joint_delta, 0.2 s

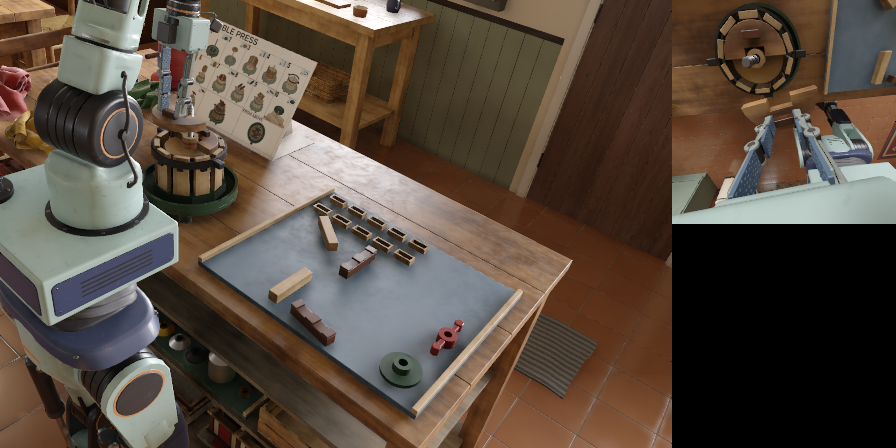R joints -13 21 24 110 -4 61 28, 348 231 291, -18 -4 -98, 19 -98 1, 33. Torso joints 456. Base. Camera -375 -702 830, 69 45 -56, 63 -77 15

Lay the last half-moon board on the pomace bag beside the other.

R467582478417495491580467 B500500500
